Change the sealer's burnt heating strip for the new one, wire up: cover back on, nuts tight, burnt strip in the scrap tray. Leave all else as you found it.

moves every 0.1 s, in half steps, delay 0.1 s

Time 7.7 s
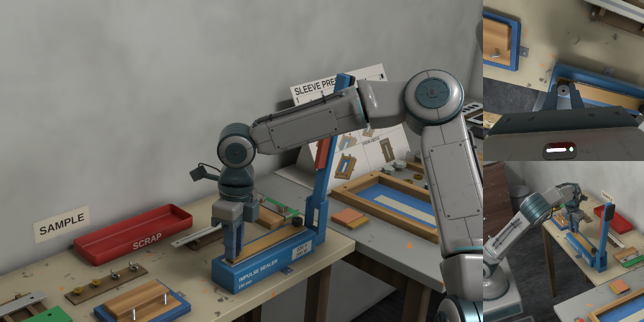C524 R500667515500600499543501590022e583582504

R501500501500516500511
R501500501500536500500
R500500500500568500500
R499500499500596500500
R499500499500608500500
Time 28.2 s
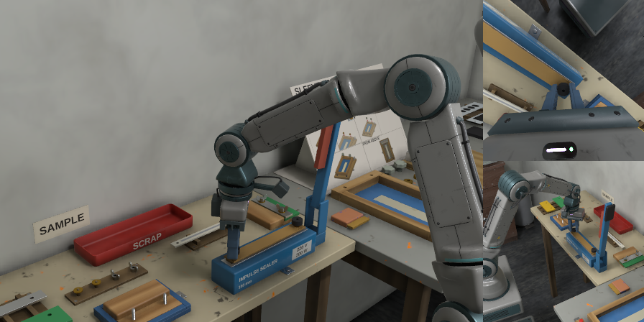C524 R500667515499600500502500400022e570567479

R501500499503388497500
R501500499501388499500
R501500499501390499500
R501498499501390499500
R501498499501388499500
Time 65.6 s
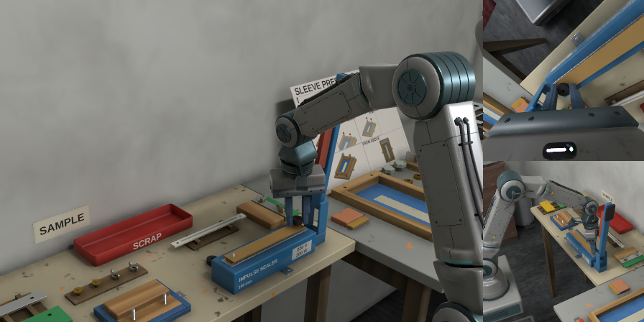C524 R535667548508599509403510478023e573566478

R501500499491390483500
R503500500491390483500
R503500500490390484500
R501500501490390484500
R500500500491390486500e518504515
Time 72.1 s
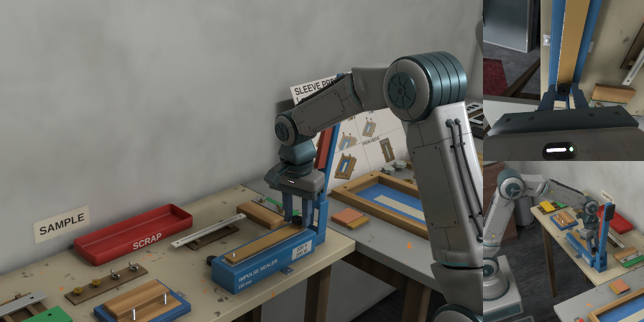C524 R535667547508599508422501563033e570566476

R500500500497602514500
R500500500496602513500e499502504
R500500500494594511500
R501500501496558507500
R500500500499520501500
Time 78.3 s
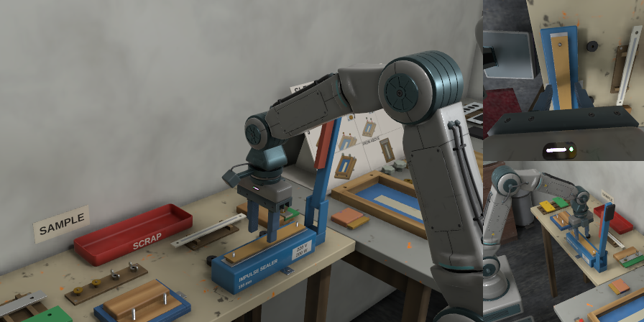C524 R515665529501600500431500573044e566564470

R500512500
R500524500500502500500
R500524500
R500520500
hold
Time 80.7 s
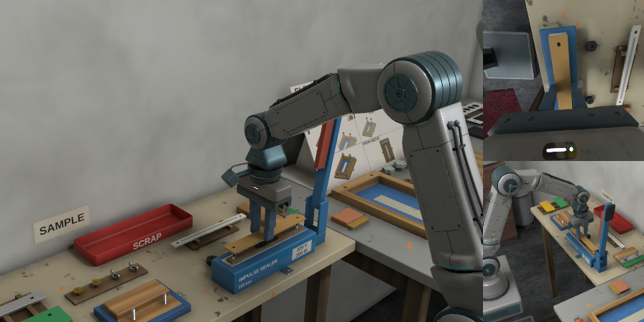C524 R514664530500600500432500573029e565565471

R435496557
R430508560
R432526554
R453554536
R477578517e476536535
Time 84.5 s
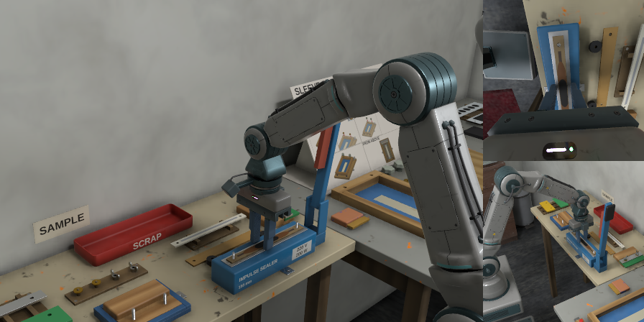C524 R515670529501600500431500573028e565565472

hold
hold
R500502500500500500472
hold
hold
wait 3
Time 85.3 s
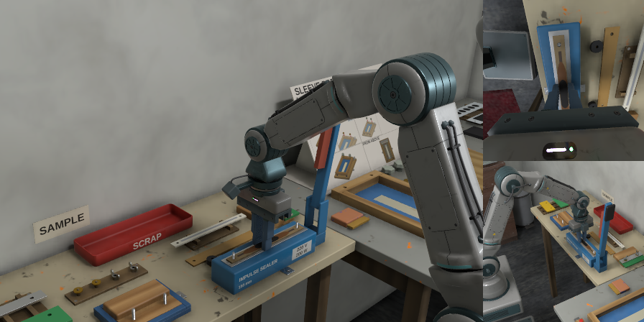C524 R515671529500600500431500573017e564566472

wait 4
R499492501
R500482500
R500472500
R500470500
R500482500
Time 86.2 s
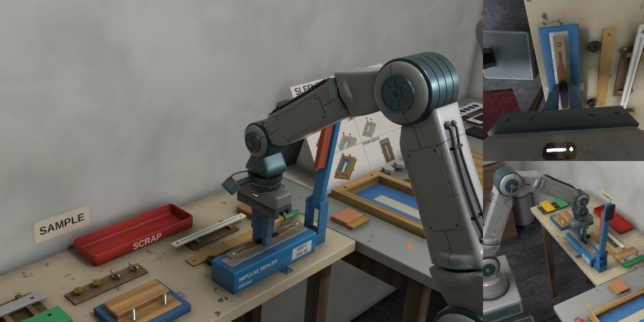C524 R515667529500600500431500573017e565565471

hold
hold
R482492507503500503500
R459484513506500506500
R431488521506500506500
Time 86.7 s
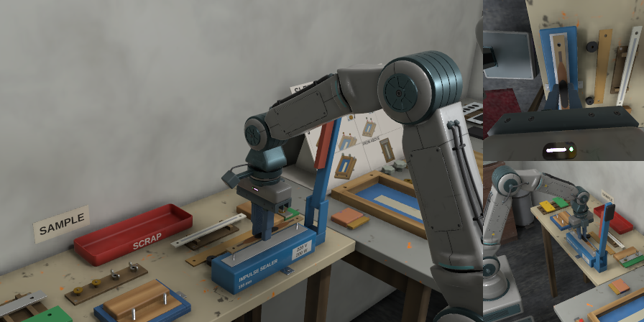C524 R514665529500600501431499573017e566564470

R410496529506500506500
R397500533506500506500
R394500533506500506500
R394500533506500506500
R397500533506500506500
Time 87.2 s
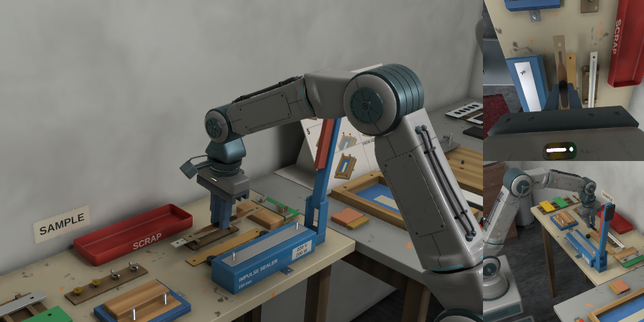C524 R490663537495600506432493573017e553573477

R395498532507500507500
R395498532507500507500
R397500533506500506500
R397502533506500506500
R404516532506500506500
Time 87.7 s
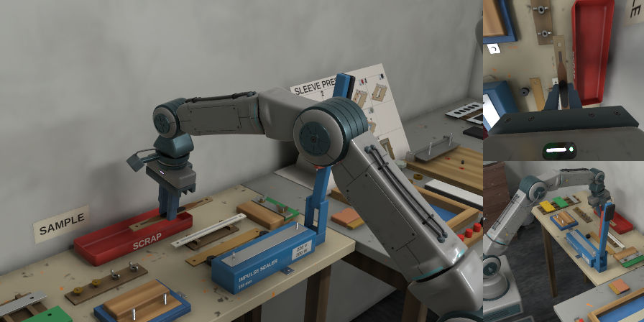C524 R462663545491599511432486572017e535590485

R417530527506500506500
R448542521
R477540511
R493524504
hold
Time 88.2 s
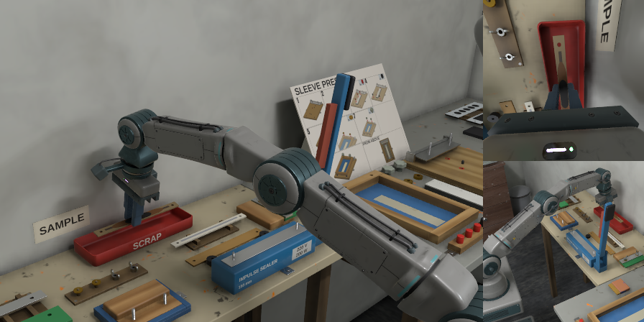C524 R444672552488598514433482572017e522614491

hold
hold
hold
hold
R497514503
R496530504
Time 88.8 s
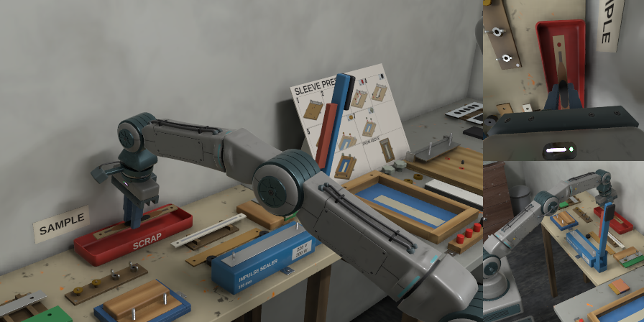C524 R444673552487598514433481571017e522615491

R494540506
R496534504
R496528504
R497518503
R499508501
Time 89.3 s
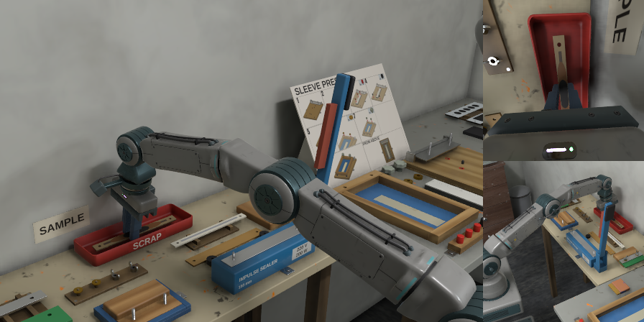C524 R443681553488598514433481571017e520619492

hold
hold
hold
R500500500500500500510
R500500500500500500508
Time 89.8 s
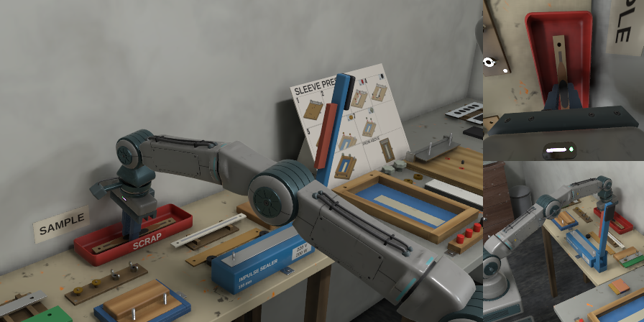C524 R442682553487598514433481571018e520620492

hold
hold
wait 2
R503480497
R511460494499500499507
R533450496494500497500
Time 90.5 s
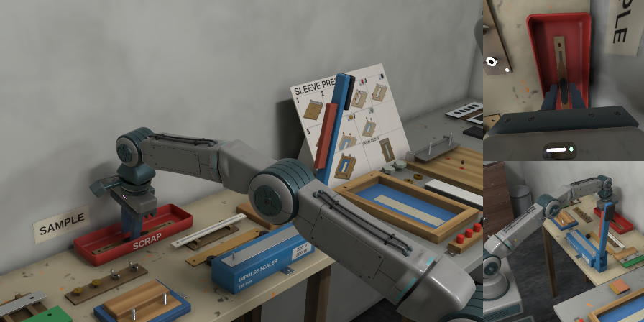C524 R443678552488598514432482571032e521617491

R554456503491500494500
R576474508493500493500
R593492514493500493500e557426508
R600498518493500493500e561434512
R600500518493500493500
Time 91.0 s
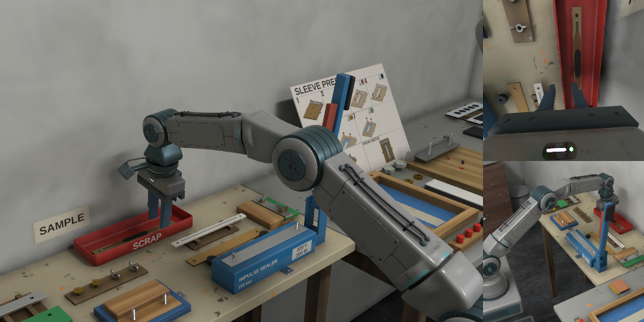C524 R461672554493599508432489572032e530603492

R596500514493500493500
R589502515493500493500
R565512511493500493500
R537522506493500493500
R516516501
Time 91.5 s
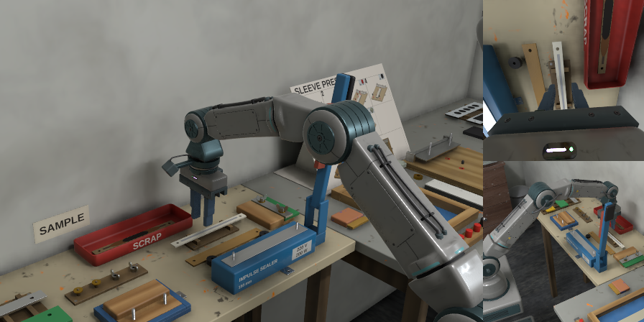C524 R483674558498600501431498573032e542592495

hold
hold
hold
hold
hold
R500514500
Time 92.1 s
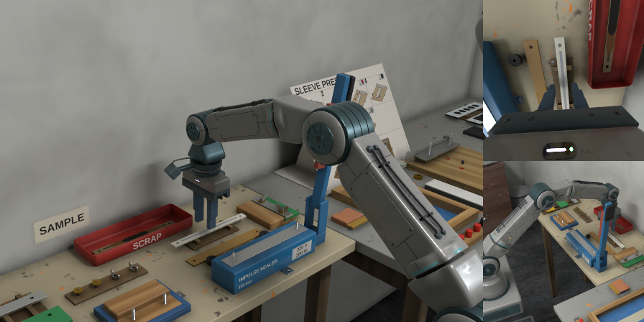C524 R484675558500600500431500573032e543593496

R501526501
R501526501
R499518501
hold
R500502500
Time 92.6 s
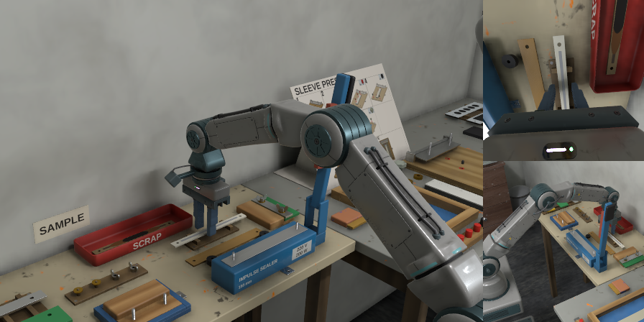C524 R484680558500600500431500573032e542594497

hold
hold
R500500500500500500468
hold
hold
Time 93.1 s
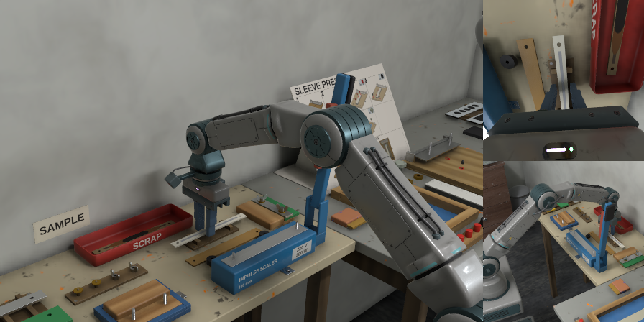C524 R484681558500600500431500573017e542595497

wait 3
R500490500
R500482500
R500474500
R500474500
R500482500
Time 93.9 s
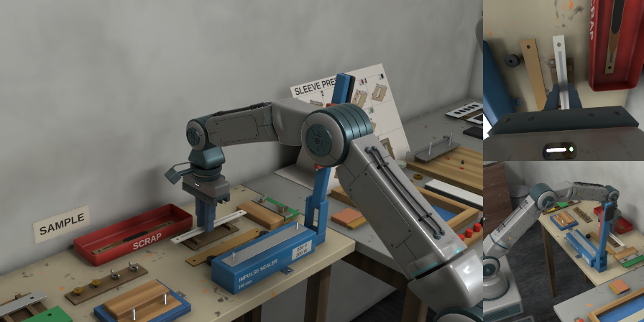C524 R484677558500600500431500573017e542594496

hold
hold
hold
R501474499
R504450496
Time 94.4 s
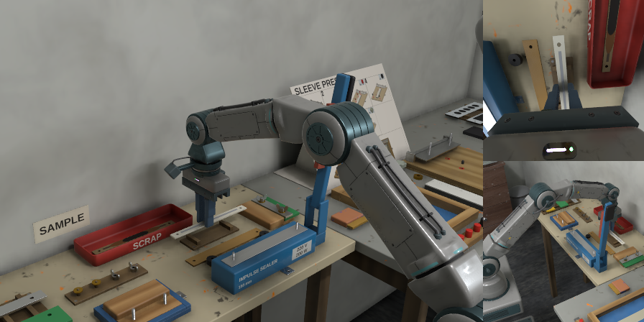C524 R484675558500600500431500573017e542593496

R518438482
R537446466
R558466447499500499500
R569488436
R572498430
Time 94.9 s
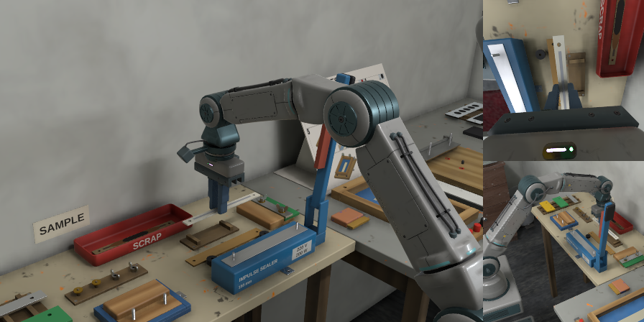C524 R494663549500600500431500573017e550581488

R573500429
R573500432
R569502436
R552512450
R532520470
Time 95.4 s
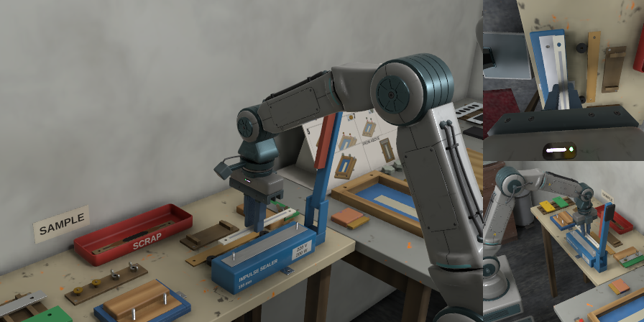C524 R513663531500600500431500573017e564566473

R514516489
hold
hold
hold
R499504499
R499508499
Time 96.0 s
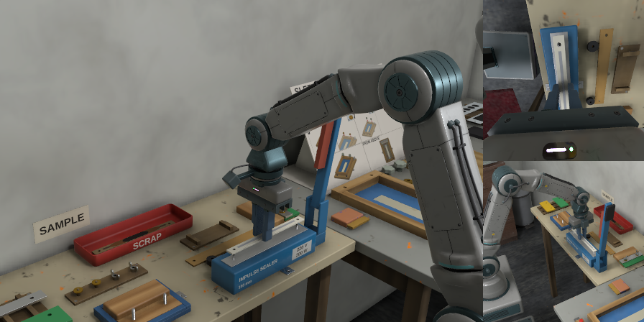C524 R515665529500600500431500573017e566564470

R500510500
R500510500
R500512500
R500514500
R500516500
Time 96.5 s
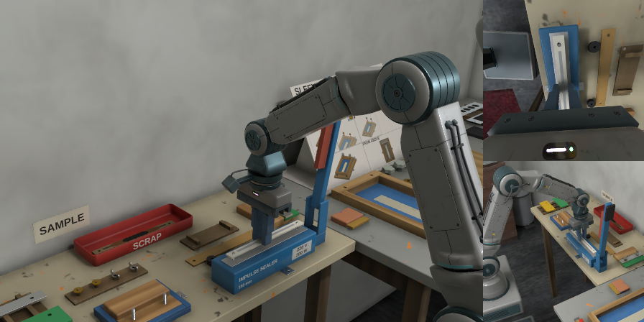C524 R515668529500600500431500573017e565565471

R500516500
R500510500
hold
hold
R500504500500500500511
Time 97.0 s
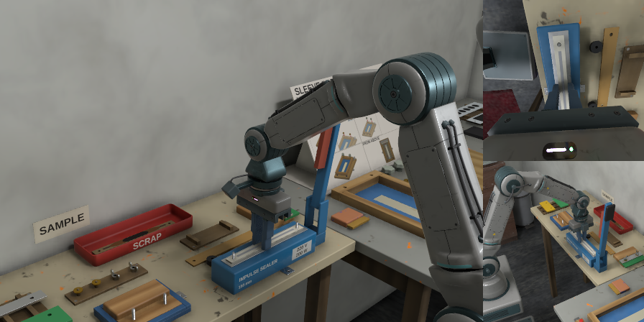C524 R515671529500600500431501573017e565565472

hold
hold
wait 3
R497484503
R490466510500500500516
R466470531
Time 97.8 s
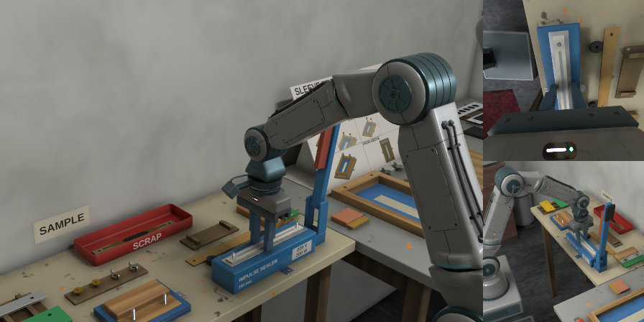C524 R515669529500600499431501573028e565565472

R439488553e466532545
R424502565
R427508565
R441534551501500501500
R459560536
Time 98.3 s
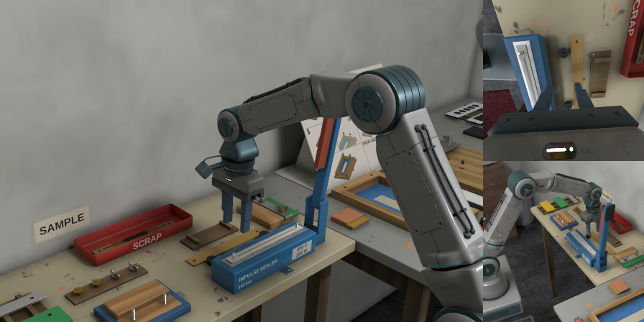C524 R498667543501600499431501573044e553577485

R479562518
R492548506
R501526499
R501510499
hold
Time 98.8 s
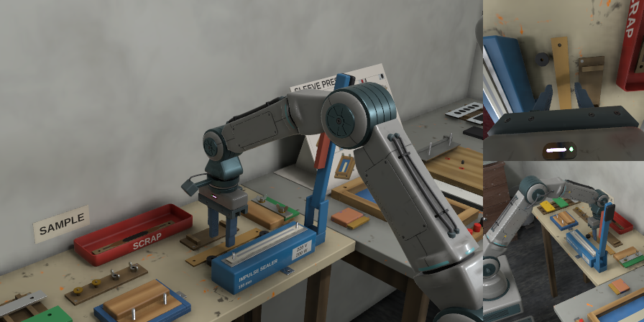C524 R494680547500600500431500573044e549582489

hold
R500512500
R500524500
R500526500
R500518500
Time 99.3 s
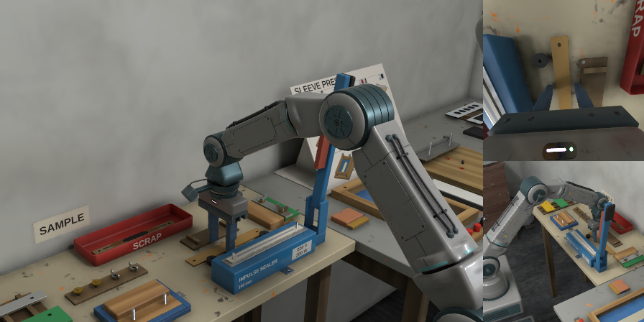C524 R494683547500600500431500573044e548583490

R500510500
hold
hold
R500500500500500500460
R500500500500500500460
R500500500500500500468
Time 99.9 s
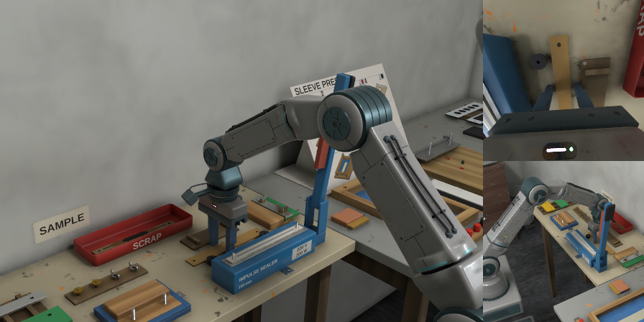C524 R494685547500600500431500573032e548584490

hold
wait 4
R500492500
R500482500
R500474500
R500472500
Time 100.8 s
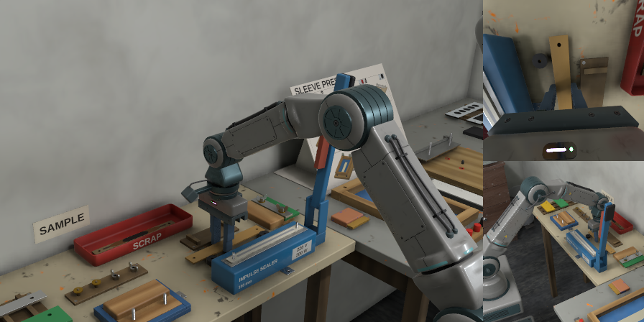C524 R494682547500600500431500573029e548583490

R500482500
hold
R500500500
hold
R501494499
R500476500
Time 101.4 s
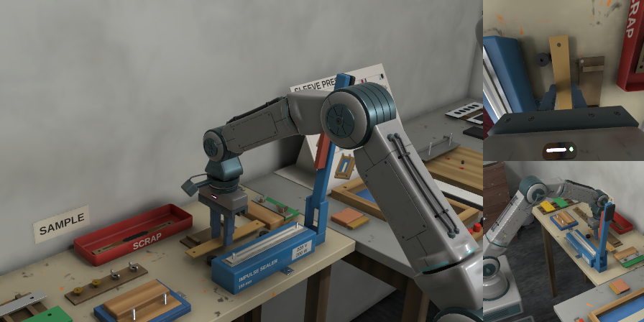C524 R494679547500600500431500573029e549582489

R501452499
R513430490
R527422479
R547444462
R562474446
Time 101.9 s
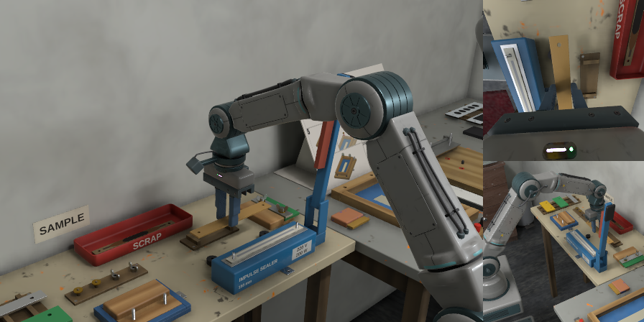C524 R498664544500600500431500573029e553576484

R570492437
R570500440
R552512456
R532520473
R514516489
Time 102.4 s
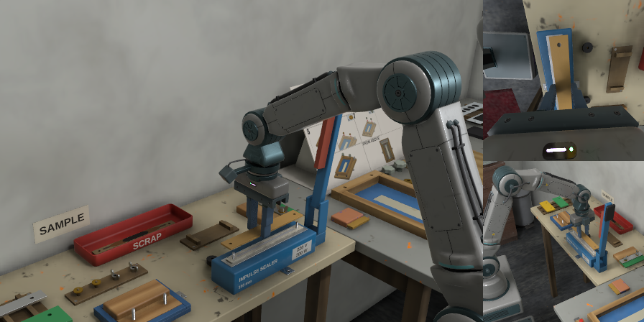C524 R514664529500600500431500573029e566565471

hold
R500500500
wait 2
R500504500
R500508500
R500512500
